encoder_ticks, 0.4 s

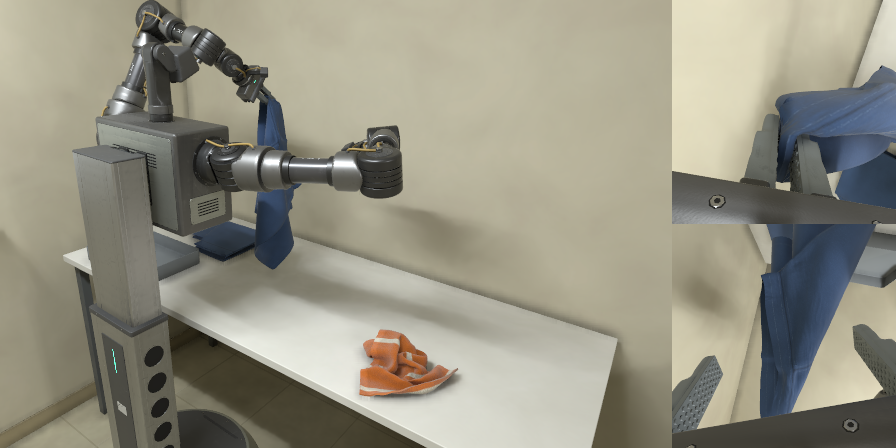R joints 112 78 -103 115 -33 42 49, 470 -286 473, 17 89 -43, -91 -3 -42, 109. L joints 154 3 -98 115 -74 5 113, 476 -2 643, 79 -8 -60, -60 -2 -80, 11. Torso joints 851. Base. Camera -748 -1157 850, 76 54 -36, 59 -81 4
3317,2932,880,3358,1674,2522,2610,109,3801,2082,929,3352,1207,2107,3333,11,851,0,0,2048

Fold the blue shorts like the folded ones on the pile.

3317,2933,880,3359,1674,2522,2610,109,3802,2082,929,3352,1207,2107,3334,6,851,0,0,2048
